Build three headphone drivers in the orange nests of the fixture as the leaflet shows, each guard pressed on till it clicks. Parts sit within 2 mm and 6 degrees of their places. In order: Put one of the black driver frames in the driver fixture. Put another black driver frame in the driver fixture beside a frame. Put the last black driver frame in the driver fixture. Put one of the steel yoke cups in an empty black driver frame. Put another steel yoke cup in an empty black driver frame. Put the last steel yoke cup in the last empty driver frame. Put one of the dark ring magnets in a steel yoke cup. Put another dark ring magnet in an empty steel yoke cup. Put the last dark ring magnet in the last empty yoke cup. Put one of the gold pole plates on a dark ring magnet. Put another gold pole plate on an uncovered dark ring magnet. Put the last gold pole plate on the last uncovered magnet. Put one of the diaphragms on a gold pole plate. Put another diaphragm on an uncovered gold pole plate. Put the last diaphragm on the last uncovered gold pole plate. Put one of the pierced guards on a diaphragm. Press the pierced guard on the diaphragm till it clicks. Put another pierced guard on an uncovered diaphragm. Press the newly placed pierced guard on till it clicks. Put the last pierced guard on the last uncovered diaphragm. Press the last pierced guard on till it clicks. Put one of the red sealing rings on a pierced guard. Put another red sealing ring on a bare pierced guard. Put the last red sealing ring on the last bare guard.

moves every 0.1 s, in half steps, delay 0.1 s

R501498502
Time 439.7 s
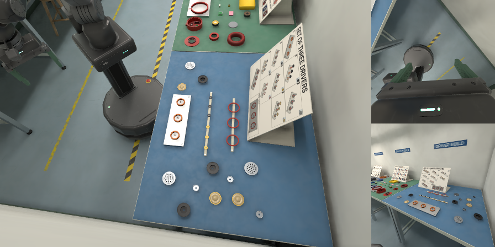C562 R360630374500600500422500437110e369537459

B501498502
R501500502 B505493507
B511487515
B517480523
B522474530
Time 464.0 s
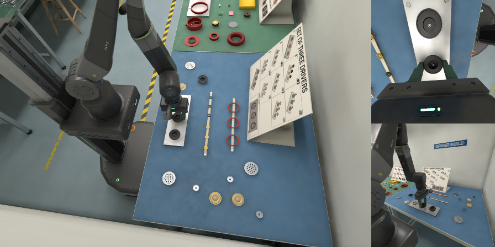C562 R469705367500600500401500513049e457556383

hold
hold
hold
hold
hold
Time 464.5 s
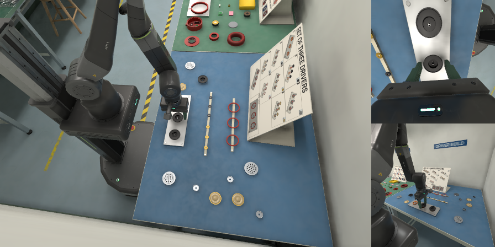C562 R469706368500600500401500513058e457556383

hold
R500482500
R502466506
R511462524
R525466547
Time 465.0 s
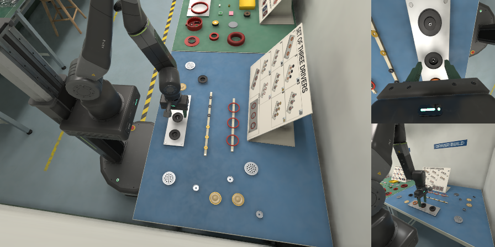C562 R471700370500600500401500513058e451552384

R538476571
R544488586
R547496591
R549500590
R549500588
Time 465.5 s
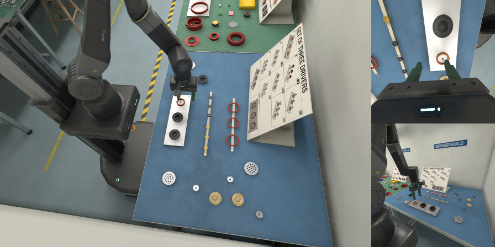C562 R483697392500600499401500513058e448552397

R547500589
R547500589
R547502589
R545508583
R539516575
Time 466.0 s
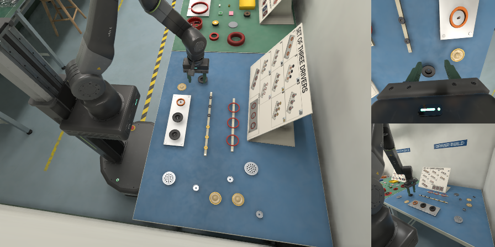C562 R496698416500600499401500513058e451558410

R526524551
R514526527
R505522509
R500516500
hold
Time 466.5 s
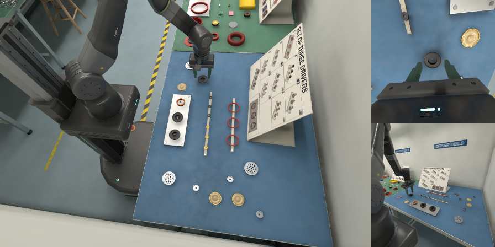C562 R500704424500600500401500513058e455564416

hold
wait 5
R497498497
hold
hold
hold
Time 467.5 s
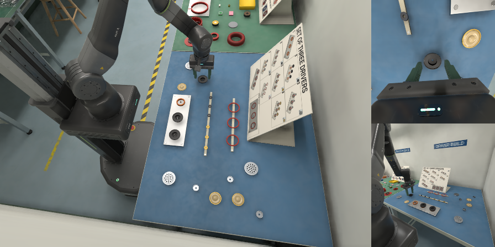C562 R500704424500600500401500513058e455565416

R499504496
R498508494
R499512496
R499512498
R499512498
R498508499
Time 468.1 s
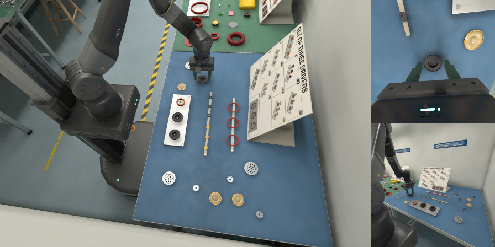C562 R500707423500600500401500513058e457567417

R498504499
hold
hold
hold
R498498499500500500497
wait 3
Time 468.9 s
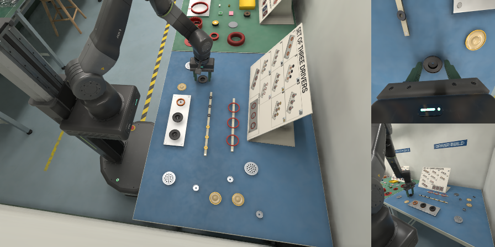C562 R500709423500600500401500513057e458567417

hold
R499498498500500500497
hold
R498500499500502500497
hold
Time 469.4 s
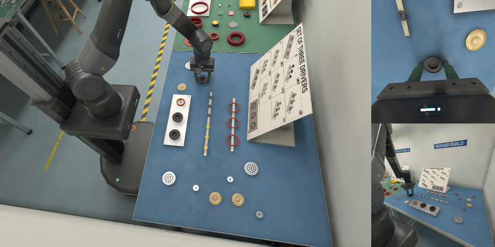C562 R500709423500600500401500514050e458567417

R498498499500500500497
hold
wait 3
R497478497501500498492
R497456495
R485438483500500500500
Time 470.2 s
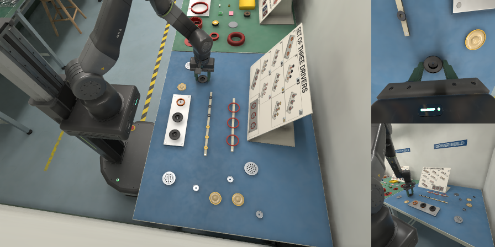C562 R500706423501600500401501514049e455564415

R473434470
R459446449
R444464430
R435482420
R430494415
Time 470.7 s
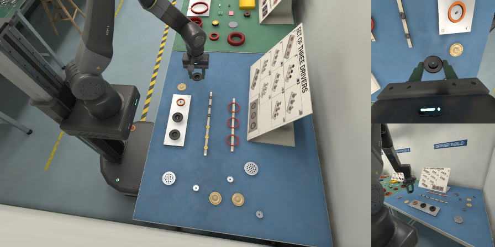C562 R490693410501600500401501514049e444552404

R432500415
R436500422
R449502439
R463504456
R481508474
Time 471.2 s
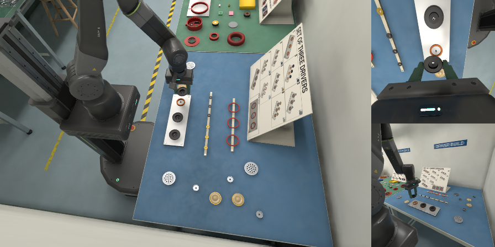C562 R474693391500600500401500514049e441548395

R491508488
R497506497
hold
hold
hold
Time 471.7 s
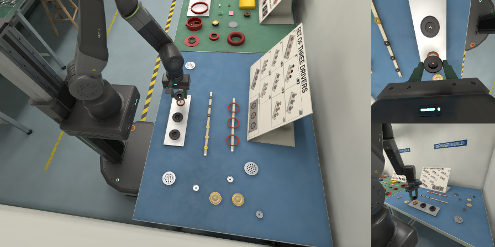C562 R472694389500600500401500514049e442548395

hold
hold
hold
hold
R500500500
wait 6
R498512501
R498526501
R498530501
R498528499
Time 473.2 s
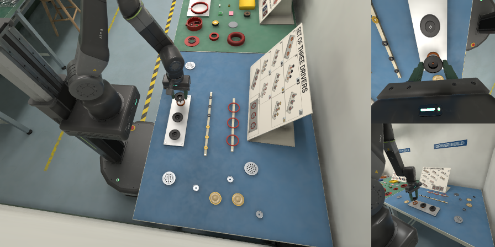C562 R472698389500600500401500514049e447552397

R498528499
R499528498
R500522500
R498512501
R498504499
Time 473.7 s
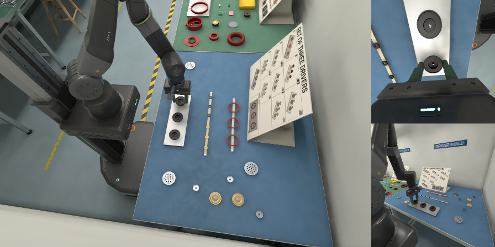C562 R472705389500600500401500514049e453557400

hold
hold
hold
R498500501500500500510
R498500501500500500509
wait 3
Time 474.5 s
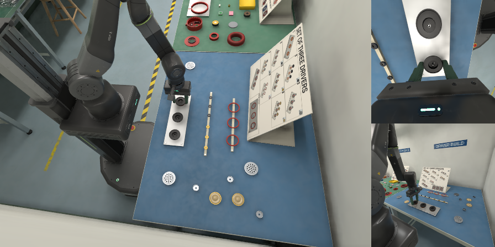C562 R472706389500600500401500514056e454557400

hold
R499492498
R499482498
R498478499
R498484499
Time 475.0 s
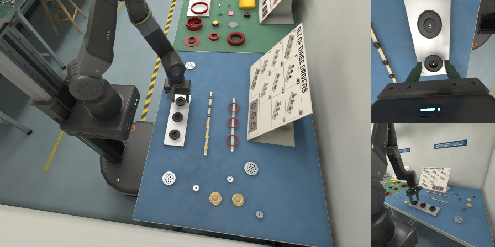C562 R472703389500600500401500514058e451554398

hold
R500498500
hold
hold
R498498499
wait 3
R501484496500500500473
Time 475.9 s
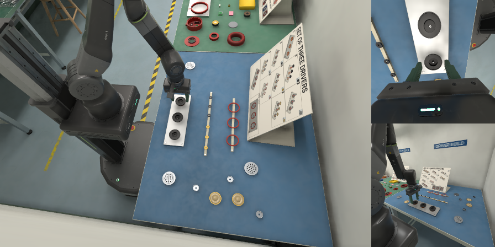C562 R472702389500600500401500514058e450554398

R507472486
R522474457
R539486429
R550494414
R554498407
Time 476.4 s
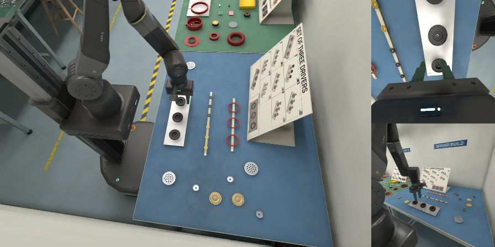C562 R479697378500600500401500514031e450552387

R553498405
R553500405
R553500405
R553500405
R553498405
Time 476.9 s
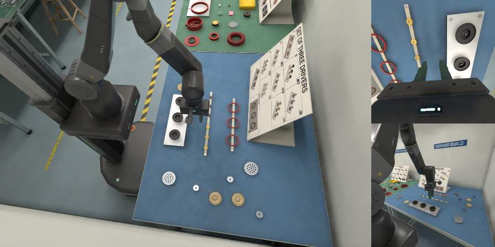C562 R494697353500600500401500514031e457556370

R554498407
R554498407
R554500407
R553500405
R554498407
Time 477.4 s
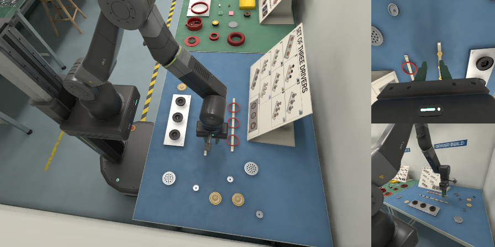C562 R509697327500600500401500514031e463564355

R552498407
R552498407
R554498407
R554500407
R554500407
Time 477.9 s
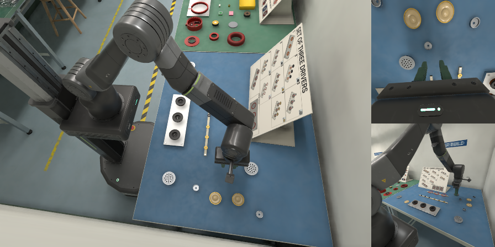C562 R523697301500600500401500514031e470577341

R554498407
R554498409
R552500409
R551506412
R547514419
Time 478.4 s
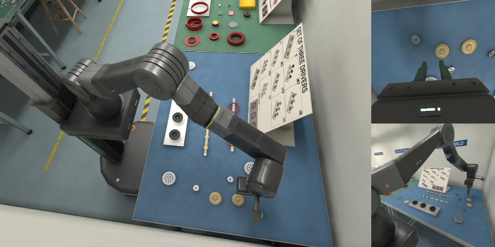C562 R538697276500600500401500514031e477597328

R534524441
R520528468
R509522487
R501514498
R498506501
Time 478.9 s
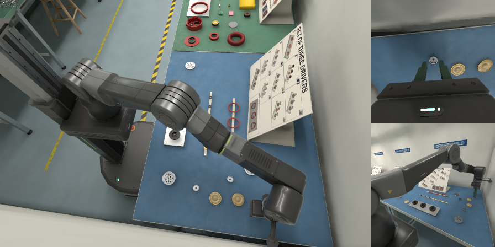C562 R545704265500600500401500514031e480613323

hold
hold
R499498502
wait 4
R497496505
hold
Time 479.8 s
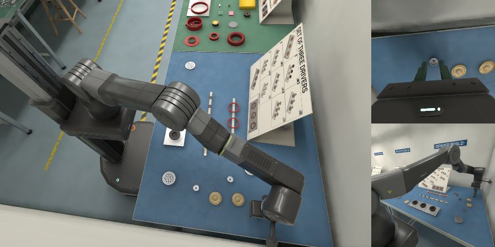C562 R545705265500600500401500514031e480612323

R499496504
hold
hold
R498508501
R496518501
R496520501
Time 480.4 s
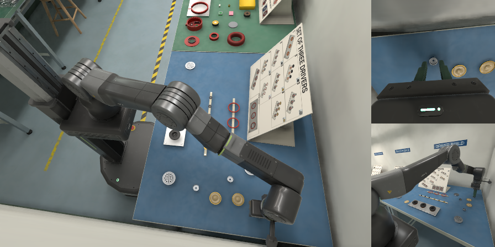C562 R545707265500600500401500514031e480613323

R498514501
R499506502
hold
hold
hold
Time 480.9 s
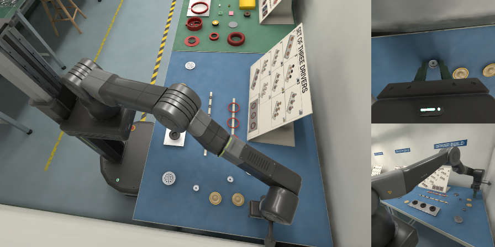C562 R545709265500600500401500514031e480614322

R498498501500500500487
hold
hold
hold
hold
hold
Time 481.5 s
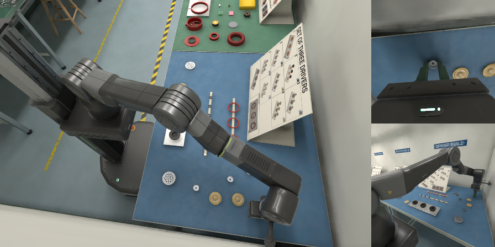C562 R545709265500600500401500514023e480615322

R499496502
R497480503500500500494
R495460505
R481448522
R463448539
R445460558
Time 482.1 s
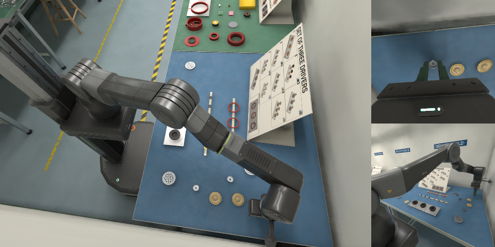C562 R542701268500600500401500514023e477602325

R432478570
R425492576
R426496578
R426498578
R426498578
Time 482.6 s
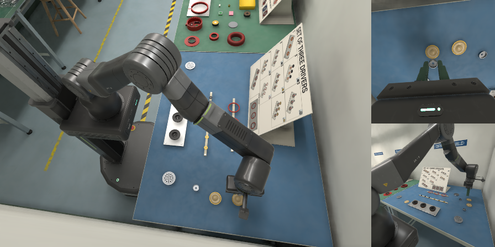C562 R524697286500600500401500514023e468578335

R426498578
R426496578
R425498576
R426498578
R425498576
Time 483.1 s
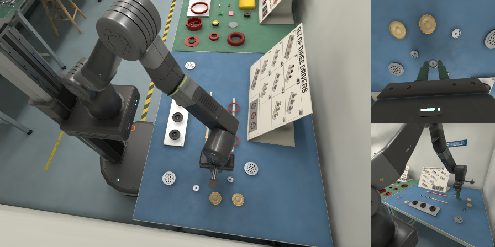C562 R504697307500600500401500514023e459564346

R425498576
R425500576
R426498578
R426498578
R427498575
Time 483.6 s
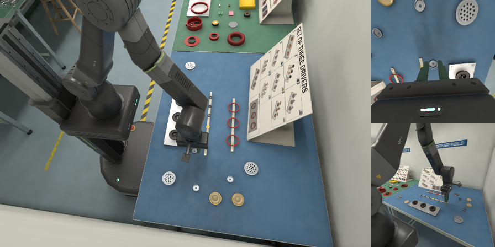C562 R484697327500600500401500514023e452555357

R428502573
R433504568
R449506551
R466510534
R482512517
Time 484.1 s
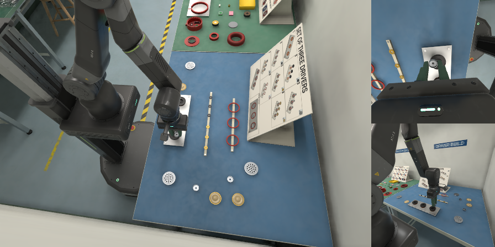C562 R468698344500600500401500514023e449551365

R493512506
R498508501
hold
hold
hold
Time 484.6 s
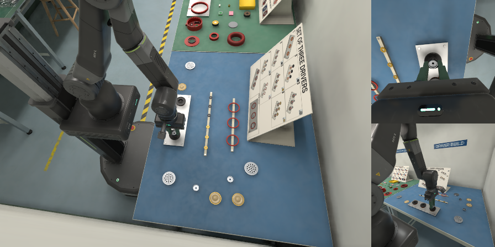C562 R466700346500600500401500514023e451552365

hold
R498500501
R498500499
hold
R500500500
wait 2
R498506501
